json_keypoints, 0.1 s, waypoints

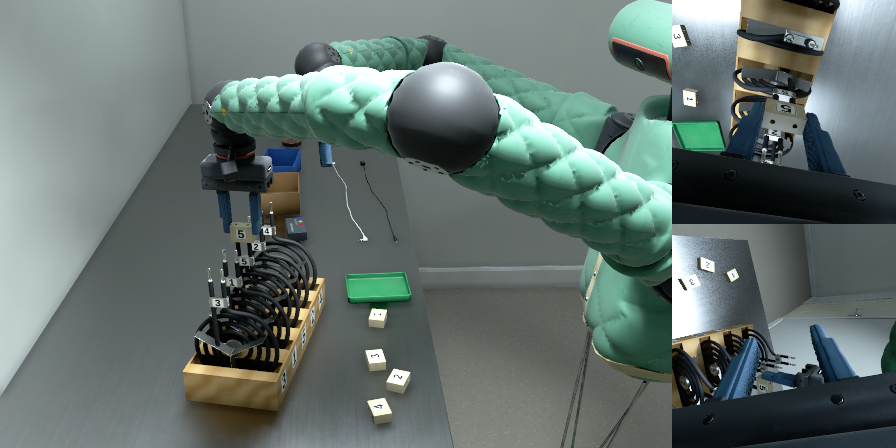R 654 79 359, -22 84 -50, -12 48 87, 52. L 786 177 249, -1 -1 -100, 100 -4 -1, 40. Camera 420 1325 795, 16 -90 -42, -99 -16 -2
{"right": {"points": [679.5, -21.3, 418.9, 658.0, 62.0, 327.8, 649.1, 96.9, 390.4]}, "left": {"points": [787.3, 178.5, 368.9, 815.6, 176.2, 248.6, 756.1, 178.7, 249.3]}}

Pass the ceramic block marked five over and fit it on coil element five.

{"right": {"points": [679.9, -21.9, 419.2, 658.3, 61.2, 328.0, 649.3, 96.2, 390.6]}, "left": {"points": [787.6, 178.3, 365.2, 833.7, 175.3, 244.6, 738.2, 179.4, 245.9]}}
